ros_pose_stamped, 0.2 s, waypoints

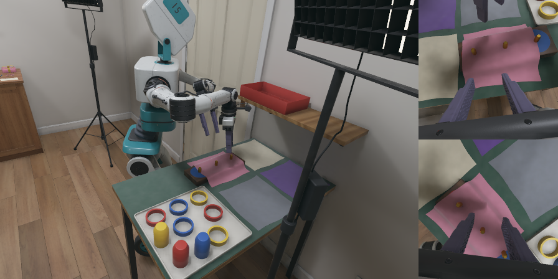R 395 -313 151, 13 -4 -99, -27 -96 1, 56. L 331 -140 141, 28 -48 -83, -87 -50 0, 56. Base. Camera 153 -1280 723, 13 87 -48, 99 -10 8
right_pose: {position: {x: 0.3946, y: -0.3129, z: 0.1509}, orientation: {x: 0.988, y: -0.137, z: 0.065, w: 0.012}}
right_gripper: {position: 0.0559}
left_pose: {position: {x: 0.3309, y: -0.1403, z: 0.1408}, orientation: {x: 0.828, y: -0.480, z: 0.252, w: 0.146}}
left_gripper: {position: 0.0562}
base: {forward: 0.0000, left: 0.0000, turn_left: 0.000}

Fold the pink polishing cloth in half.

right_pose: {position: {x: 0.3944, y: -0.3171, z: 0.1440}, orientation: {x: 0.975, y: -0.210, z: 0.076, w: 0.017}}
left_pose: {position: {x: 0.3276, y: -0.1512, z: 0.1308}, orientation: {x: 0.828, y: -0.480, z: 0.252, w: 0.147}}
base: {forward: -0.0002, left: 0.0000, turn_left: 0.000}
